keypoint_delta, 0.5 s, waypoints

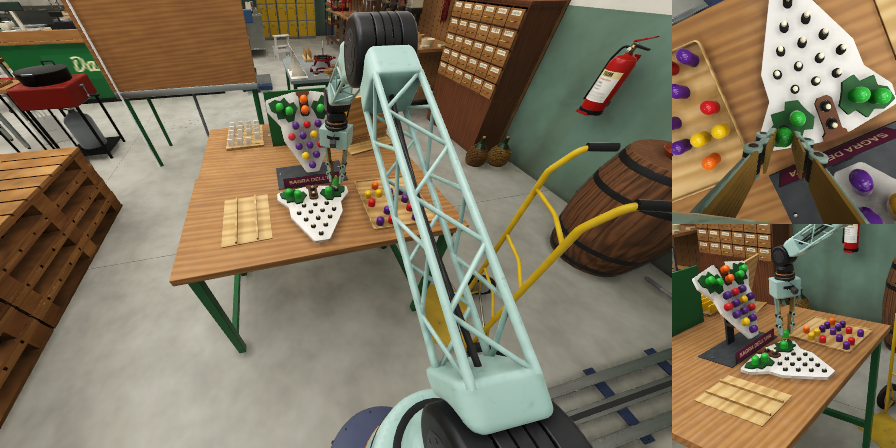R 1 670 993, 0 100 0, -95 0 32, 32. Camera 1591, 0 70 71, 100 0 0

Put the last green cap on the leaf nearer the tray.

R500528500470500509530500489
